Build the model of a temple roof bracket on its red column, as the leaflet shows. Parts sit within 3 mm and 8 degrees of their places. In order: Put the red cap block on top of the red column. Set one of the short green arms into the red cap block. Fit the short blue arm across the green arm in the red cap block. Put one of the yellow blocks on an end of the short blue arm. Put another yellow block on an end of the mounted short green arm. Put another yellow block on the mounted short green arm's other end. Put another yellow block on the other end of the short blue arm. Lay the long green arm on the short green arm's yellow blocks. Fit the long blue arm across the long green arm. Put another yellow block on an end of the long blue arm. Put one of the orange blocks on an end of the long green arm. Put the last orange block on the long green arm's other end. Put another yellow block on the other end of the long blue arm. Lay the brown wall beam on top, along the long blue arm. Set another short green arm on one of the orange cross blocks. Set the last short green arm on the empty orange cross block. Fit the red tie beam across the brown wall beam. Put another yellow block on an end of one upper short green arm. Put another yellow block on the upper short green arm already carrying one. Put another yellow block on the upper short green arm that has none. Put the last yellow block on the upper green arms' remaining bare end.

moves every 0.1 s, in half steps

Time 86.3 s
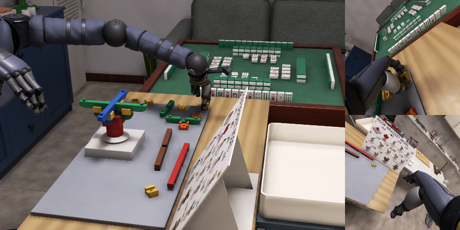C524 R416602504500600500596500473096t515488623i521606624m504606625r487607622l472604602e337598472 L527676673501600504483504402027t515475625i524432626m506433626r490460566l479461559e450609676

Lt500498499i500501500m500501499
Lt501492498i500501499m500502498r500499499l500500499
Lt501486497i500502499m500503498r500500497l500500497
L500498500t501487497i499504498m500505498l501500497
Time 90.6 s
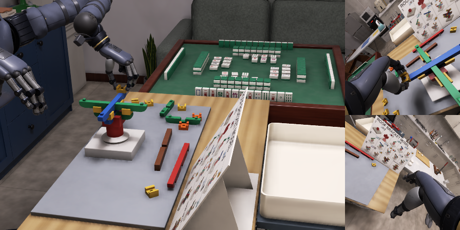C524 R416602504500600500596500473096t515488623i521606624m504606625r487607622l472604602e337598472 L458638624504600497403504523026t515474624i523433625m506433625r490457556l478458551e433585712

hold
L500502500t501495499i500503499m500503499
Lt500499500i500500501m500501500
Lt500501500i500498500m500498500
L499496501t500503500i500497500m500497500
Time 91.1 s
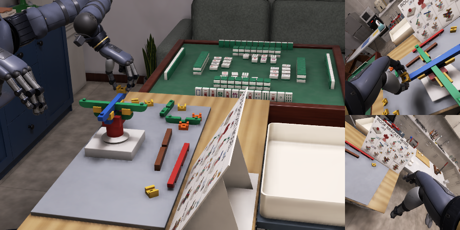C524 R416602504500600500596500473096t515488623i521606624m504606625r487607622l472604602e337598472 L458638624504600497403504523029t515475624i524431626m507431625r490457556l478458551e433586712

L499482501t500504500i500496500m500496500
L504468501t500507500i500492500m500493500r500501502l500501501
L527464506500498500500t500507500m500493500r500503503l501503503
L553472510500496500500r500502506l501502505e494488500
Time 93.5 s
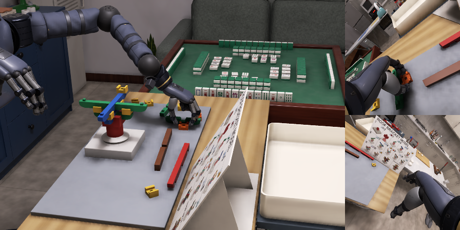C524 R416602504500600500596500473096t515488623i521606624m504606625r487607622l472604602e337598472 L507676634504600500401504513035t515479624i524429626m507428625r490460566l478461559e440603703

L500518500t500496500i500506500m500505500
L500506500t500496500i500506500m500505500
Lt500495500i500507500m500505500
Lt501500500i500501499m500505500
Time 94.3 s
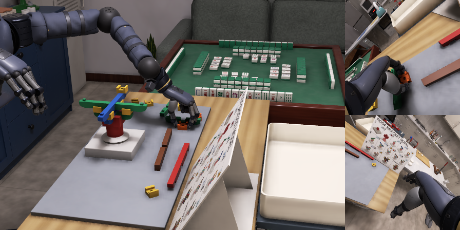C524 R415602504500600500596500473096t515488623i521606624m504606625r487607622l472604602e337598472 L507677634504600500401504513028t515477624i524435626m506433625r490460564l479461557e441604703

L500472500r500500497
L491442498500506500500i499507498r500500497l501500498e492470512
L480420492500512500500r500500497l500500498e487460520
L463410488500522500500e481458526
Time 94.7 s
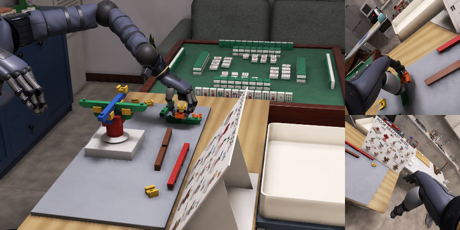C524 R415602504500600500596500473096t515488623i521606624m504606625r487607622l472604602e336597472 L504664633505600500402505519027t515477624i524435625m506433625r490460560l479460554e439599706

L447412481500532500500t501488497r500500497l500500498e475462534
L435414476500540500500e473466532
L428422472499546501500r500499498l500499498e473470530
L422428470499550501500
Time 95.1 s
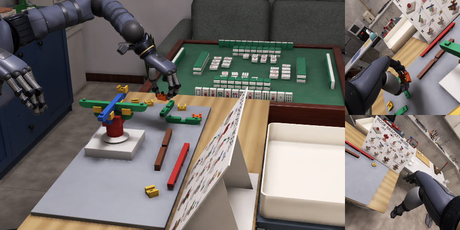C524 R416602504500600500596500473096t515488623i521606624m504606625r487607622l472604602e337598472 L490646627505600498412505548027t514477624i524435625m506433625r491459558l479460552e433591713

L419434470501552501500
L416442470501554501500t501488498r499499499l500499499
L415448469499554501500
L415454469499554501500
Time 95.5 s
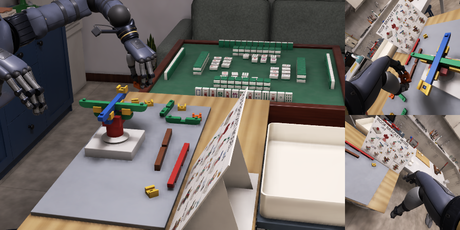C524 R416602504500600500596500473096t515488623i521606624m504606625r487607622l472604602e337598472 L471634621504600497438505578027t514477624i524435625m506433625r490458557l478458551e429588717

L418460468500554503500r500499499
L418464468500554503500
L416470467499554501500e504490493
L416478467499552501500e508490488
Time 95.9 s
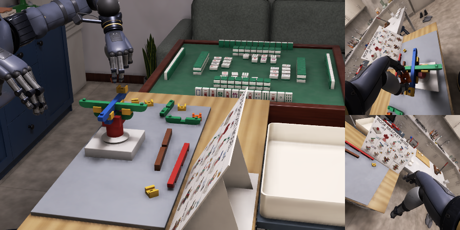C524 R416602504500600500596500473096t515488623i521606624m504606625r487607622l472604602e337598472 L453626614502600496473505596027t514477624i524435625m506433625r490458556l478458551e429586717

L416486467500552503500e515496484
L416498467500554503500e520498475
L419512470500552503500
L435540476499542501500
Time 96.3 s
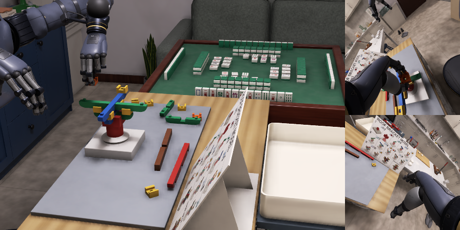C524 R415602504500600500596500473096t515488623i521606624m504606625r487607622l472604602e337598472 L435627608500600496512504599027t514477624i524435625m506433625r490458556l478458551e432585713

L454560482499530501500
L476548491500516500500
L491526498
L500510500
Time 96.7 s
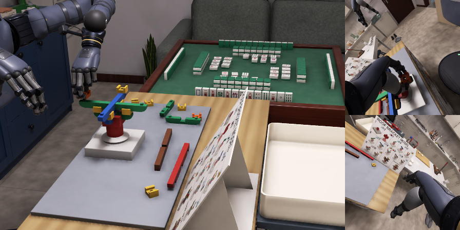C524 R416602504500600500596500473096t515488623i521606624m504606625r487607622l472604602e337598472 L431636606500600496522504598027t514477624i524435625m506433625r490458556l478458551e435590710

L500504500
hold
hold
hold
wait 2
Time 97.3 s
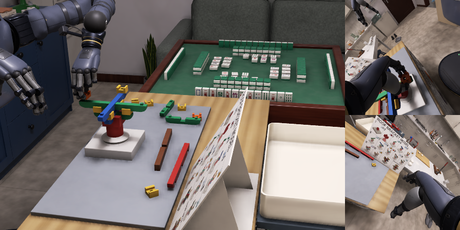C524 R415602504500600500596500473096t515488623i521606624m504606625r487607622l472604602e337598472 L431636606499600496522504598027t514477624i524435625m506433625r490458556l478458551e435590710

L500502500499496501500
L499504501499492501500
L499508501
L500508500500498500500
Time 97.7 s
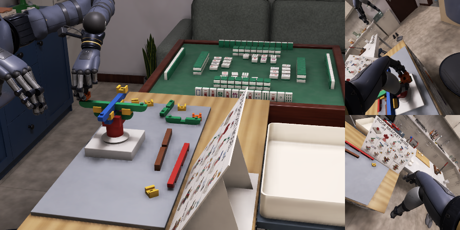C524 R415602504500600500596500473096t515488623i521606624m504606625r487607622l472604602e337598472 L431637606499600495518505598027t514477624i524435625m506433625r490458556l478458551e435590711

L501510499500498500500
L501510499500496500500
hold
hold
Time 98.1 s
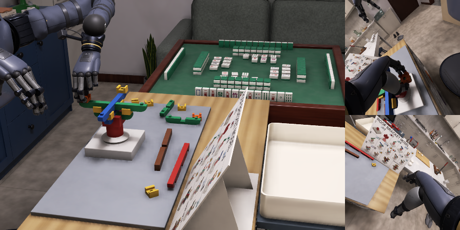C524 R415602504500600500596500473096t515488623i521606624m504606625r487607622l472604602e337598472 L431639606499600495516505599027t514477624i524435625m506433625r490458556l478458551e435591711

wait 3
L500500500t500494499i499504499m500502499
L500502500t499500500i500501500m500501500
Lt500501500i500498500m500498500
L500496500t500502500i500497500m500497500
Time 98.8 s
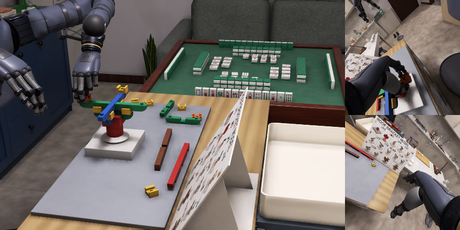C524 R415602504500600500596500473096t515488623i521606624m504606625r487607622l472604602e337598472 L431639606499600495516505599030t514478625i524434626m506433625r490458556l478458551e435591711

L500476500t501503500i500496500m500496500
L504454501500498500500t501507500i500490500m500492500r500501502l500501501
L523448513500486500500t501505500m500493500r500503503l500501504e485476513
L547456526500474500500t500502500m500495500r500501506l500501503e476480527
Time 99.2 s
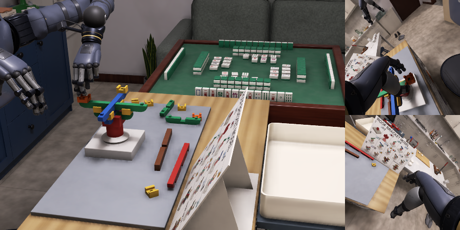C524 R416602504500600500596500473096t515488623i521606624m504606625r487607622l472604602e337598472 L433631607499600495512505599044t515484624i524425626m506425625r490459558l478459553e433588712

L567476536500462500500r500501504l501501505e472494534
L581496544500454500500r500500503l500500503e471504535
L586510546500452500500r500500502l500500503e474508528
L587516544500452500500r500500502e478506524
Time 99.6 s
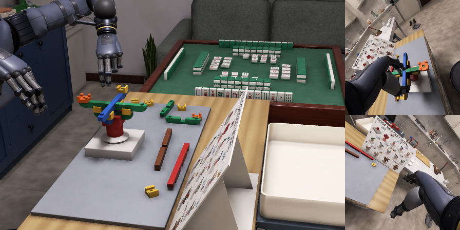C524 R416602504500600500596500473096t515488623i521606624m504606625r487607622l472604602e337598472 L449629616500600495480505598046t515484624i524423626m506423625r490460563l478460557e428588719

L587520544501452499500r500500502
L586524546501452499500r500500502l501500501
L584530544501452499500r500500502
L584532544501452499500
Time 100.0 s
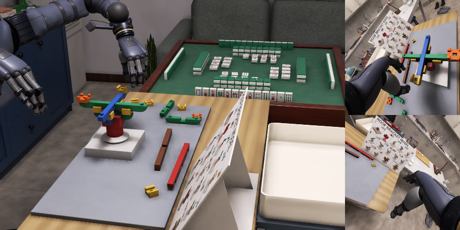C524 R415602504500600500596500473096t515488623i521606624m504606625r487607622l472604602e337598472 L468634625502600496447505584046t515484624i524423626m506423625r490460565l479460559e425590722

L584534544501452499500l500501501
L584536544501452499500
L583538543500452500500
L580540543500454500500
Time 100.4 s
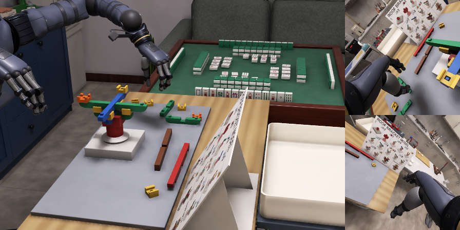C524 R415602504500600500596500473096t515488623i521606624m504606625r487607622l472604602e337598472 L487642635503600497420504560046t515484624i524423626m506423625r490460566l478461560e426592721

L578542542501454499500e518506484
L580546540501454499500e524502473
L578550539501456499500
L575554536501458499500
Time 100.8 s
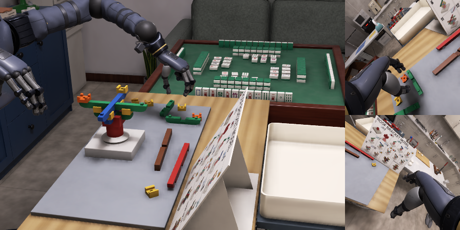C524 R415602504500600500596500473096t515488623i521606624m504606625r487607622l472604602e337598472 L504652644504600498405504530046t515484624i524423626m506423625r490460566l478461560e431594716

L570562536501460499500
L562566532501464499500
L542560522500476500500
L523548510500488500500
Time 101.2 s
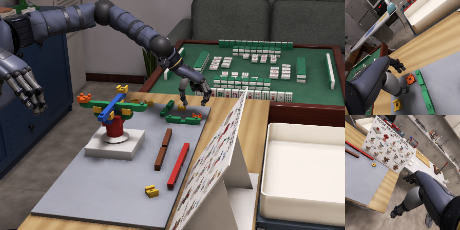C524 R416602504500600500596500473096t515488623i521606624m504606625r487607622l472604602e337598472 L517665651504600500400504505046t515484625i524423626m506423625r490460566l478461560e437599709

L509526502
L501508499501498499500
hold
hold
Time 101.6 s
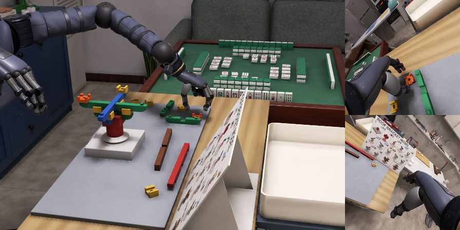C524 R415602504500600500596500473096t515488623i521606624m504606625r487607622l472604602e337598472 L519669651504600500400504502046t515484625i524423626m506423625r490460566l478461560e438601708

L500518500t500495500i500505500m500504500
L501536499499500499500m500505500
L501542499t500495500i500506500m500505500e504512493
L500534500t500495500i500506500m500505500
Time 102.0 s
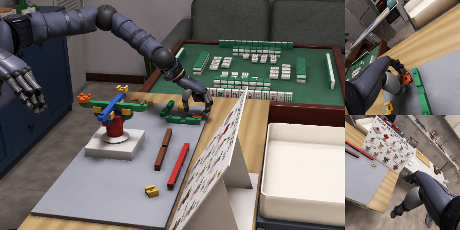C524 R416602504500600500596500473096t515488623i521606624m504606625r487607622l472604602e337598472 L519675651504600500400504502036t515479625i524428626m506428625r490460566l478461560e438603707

L499518501t500496500i500506500m500505500
Lt500495500i500506500m500505500
Lt501500500i500501500m500505500
Lt501497499i499502499m500501499
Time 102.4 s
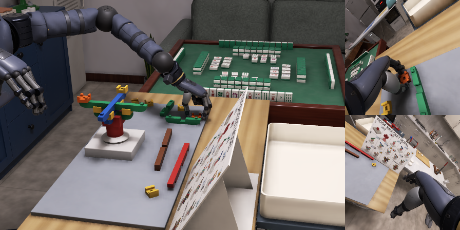C524 R415602504500600500596500473096t515488623i521606624m504606625r487607622l472604602e337598472 L519677651505600499400505502029t515477625i524433626m506432626r490460566l478461560e438604707

Lt501492498i499504499m500502499r500500498l500500498
L500502500t501487497i499506498m500503498r500500497l501500497
L500498500m500504499r500500497
L500480500i500506499r500500497l501499497
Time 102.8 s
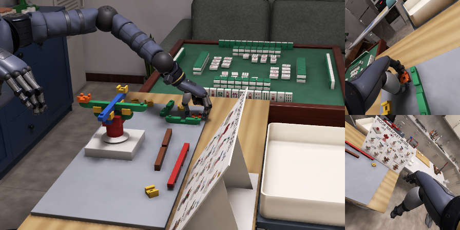C524 R415602504500600500596500473096t515488623i521606624m504606625r487607622l472604602e337598472 L519677651504600500400504502028t515476624i523433625m506432625r490460563l479461557e438604707

L500456497500502500500r500500497
L489438485500514500500r500500497l500500498
L476432470500528500500i499507498m500505498r500500497l500500498
L467436456500538500500e488472516
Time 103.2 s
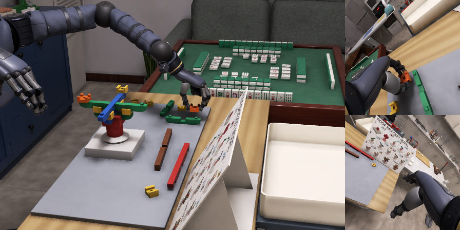C524 R416602504500600500596500473096t515488623i521606624m504606625r487607622l472604602e337598472 L516666648505600499401505513027t515475624i524433626m506432625r490460560l479460554e437599709

Re500502500 L462444449500546500500r500499497l500499498e491470510
L459450447500550500500
L458456448500550503500
L459456447499548501500r499499499l500499499
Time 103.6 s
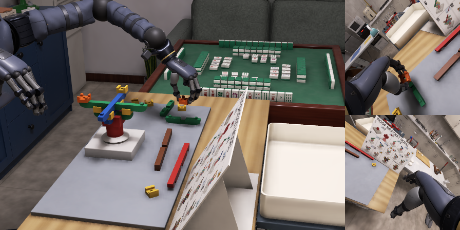C524 R416602504500600500596500473096t515488623i521606624m504606625r487607622l472604602e337598472 L508654636504600498412504546027t515476624i524434625m506432625r490459557l479459552e435594711

L459462447500548500500
L459462447500550500500
L459466447499550501500r500498499
L459468447499550501500
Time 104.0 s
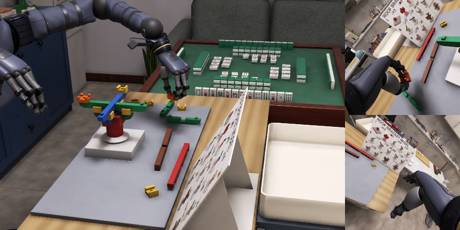C524 R415602504500600500596500473096t515488623i521606624m504606625r487607622l472604602e337598472 L498646625503600497434505575027t515476624i524434625m506432625r490458556l478458551e436593710

L459470447500550500500
L459470447500550500500e517492472
L459470447500550500500
L459472447500550500500
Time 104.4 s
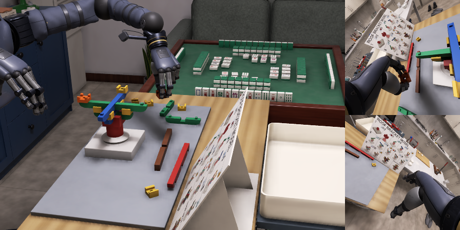C524 R416602504500600500596500473096t515488623i521606624m504606625r487607622l472604602e337598472 L489639613502600496466504594027t515476624i524434625m506432625r490457556l478458551e439592705

L459476447500548500500
L459478447500548500500
L461480448501550501500
L462490449500546503500
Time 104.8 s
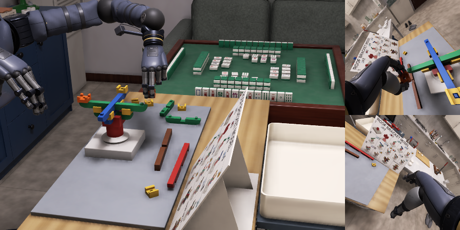C524 R416602504500600500596500473096t515488623i521606624m504606625r487607622l472604602e337598472 L480634602500600496503504600027t515476624i524434625m506432625r490457556l478458551e444593695

L467502456499540501500e516502458
L481510477500524500500e510504474
L494512495e503508494
L499510501e501504499
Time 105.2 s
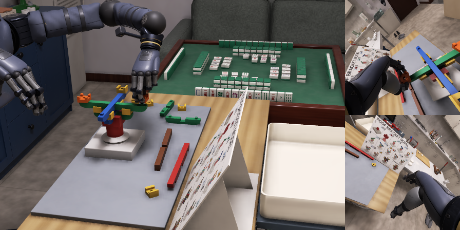C524 R415602504500600500596500473096t515488623i521606624m504606625r487607622l472604602e337598472 L476636596499600496522504597027t515476624i524434625m506432625r490457556l478458551e447595689

hold
hold
hold
L500500500
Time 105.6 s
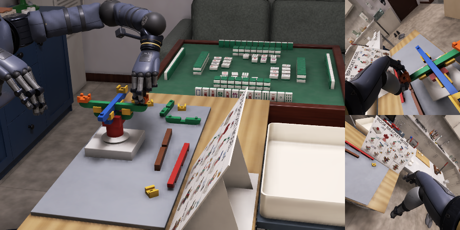C524 R416602504500600500596500473096t515488623i521606624m504606625r487607622l472604602e337598472 L476636596499600496522504598027t515476624i524434625m506432625r490457556l478458551e447594689

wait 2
L501504499499498501500
L501506496497496503500
L501508499
L500508500500498500500
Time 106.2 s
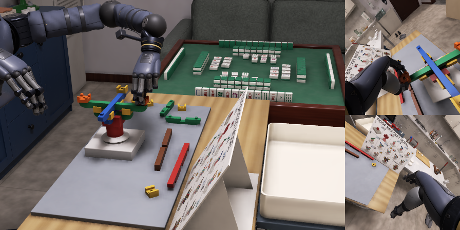C524 R416602504500600500596500473096t515488623i521606624m504606625r487607622l472604602e337598472 L476637595498600495520505598027t515476624i524434625m506432625r490457556l478458551e447595689

L499508501500498500500
L496508502500496500500
L497506503
hold
